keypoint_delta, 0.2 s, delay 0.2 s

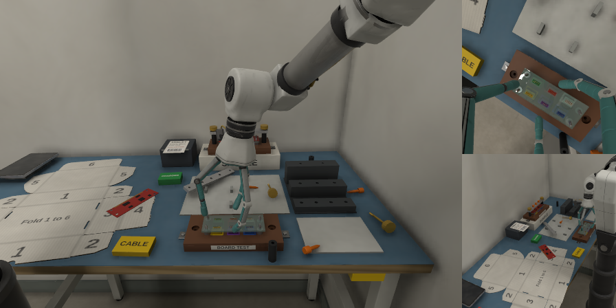R -27 377 498, -19 98 0, 98 19 -3, 81, tips 0 -47 200, 41 24 199, -41 23 199. Base. Camera 435, -2 41 91, 100 4 0

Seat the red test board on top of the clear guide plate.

R498492502505501502496498497t500503500i498499500m502499500 B500500500
